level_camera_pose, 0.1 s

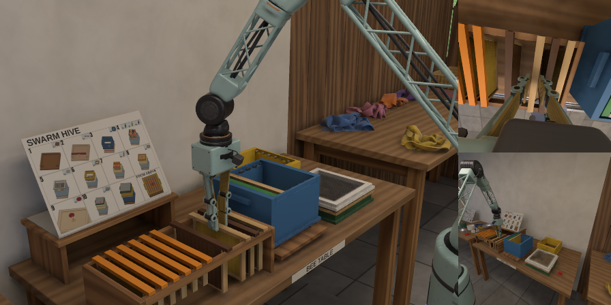R -39 697 1375, 0 100 0, 68 0 73, 25. Base. Camera 874, 0 34 94, 100 1 0
R490674594500600500568500573025 B500500500

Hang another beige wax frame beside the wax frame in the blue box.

R490676594500600500568500573025
